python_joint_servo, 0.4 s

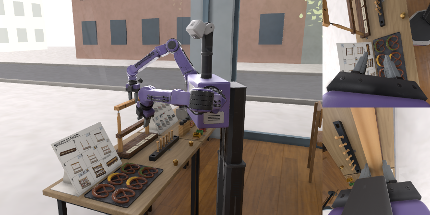R joints 160 21 -16 100 1 -64 -56, 470 -431 343, 0 0 -100, 87 -48 0, 36. L joints 126 68 60 131 100 59 -108, 412 113 354, 13 -58 -81, -53 65 -55, 46. Torso joints 826. Base. Camera 425 1576 792, -7 -97 -24, -100 8 -1
right.servo_j([2.786, 0.370, -0.272, 1.754, 0.012, -1.117, -0.985])
right.gripper.move(0.036)
left.servo_j([2.194, 1.182, 1.051, 2.279, 1.754, 1.031, -1.884])
left.gripper.move(0.046)
torso.move(0.826)
base.move(0.000, 0.000, 0.000)

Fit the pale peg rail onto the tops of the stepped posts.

right.servo_j([2.759, 0.379, -0.269, 1.769, -0.012, -1.066, -1.001])
right.gripper.move(0.026)
left.servo_j([2.194, 1.183, 1.051, 2.280, 1.754, 1.031, -1.884])
